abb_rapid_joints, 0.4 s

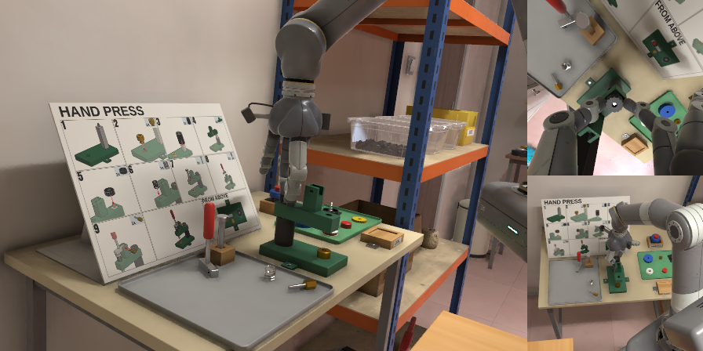R joints 19 17 10 117 -19 54 56, 514 -79 129, 0 0 -100, 23 -97 0, 29, tips 0 -28 176, 30 124 157, 0 24 179, -30 124 158. Torso joints 705. Camera 508 816 343, 6 -98 -21, -99 -8 9
MoveAbsJ [19.1,17.1,10.4,117.0,-18.6,54.1,56.5], vmax, fine, tool0;
g_MoveTo 28.6;
Set_thumb [0.0,-28.0,176.5];
Set_index [30.3,124.5,157.2];
Set_middle [0.0,23.9,178.7];
Set_ring [-30.3,124.1,157.6];
Set_torso [705.1];

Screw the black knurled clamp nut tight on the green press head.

MoveAbsJ [12.5,16.7,2.9,117.3,-15.3,53.8,92.3], vmax, fine, tool0;
g_MoveTo 11.4;
Set_thumb [0.0,-12.7,171.2];
Set_index [30.3,116.0,164.7];
Set_middle [0.0,2.1,169.9];
Set_ring [-30.3,114.4,165.3];
